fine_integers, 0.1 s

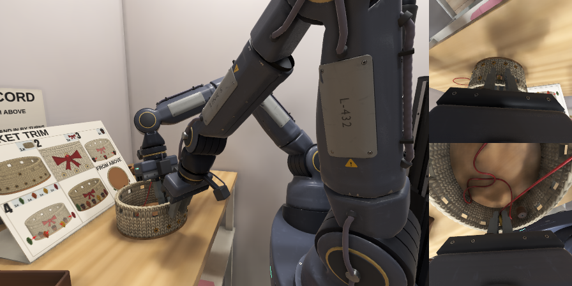R 465 27 73, -26 15 -95, -50 -87 0, 7. L 415 57 74, 39 -23 -89, 50 87 -1, 19. Base. Camera 213 520 347, 22 -95 -20, -97 -23 1
46525,2651,7328,-29268,7820,4544,686,41545,5724,7351,6909,25896,-1739,1941,0,0,0

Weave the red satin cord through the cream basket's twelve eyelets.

45605,3204,7520,-29268,7813,4553,25,41790,5563,7229,6910,25895,-1739,1941,15,-19,1
